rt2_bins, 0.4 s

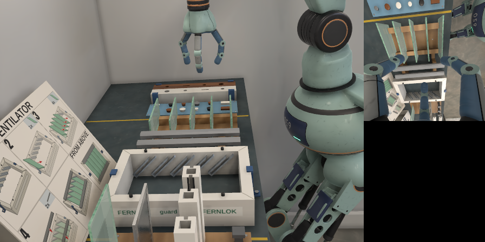R 346 -2 242, 0 0 -100, -60 80 0, 81, tips 0 -54 147, 40 23 147, -40 23 147. Base. Camera 617 1056 586, -17 -89 -43, -97 22 -8

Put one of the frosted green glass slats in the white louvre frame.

0 98 126 99 129 128 184 169 128 139 128 118 123 128 138 123 128 128 128 128
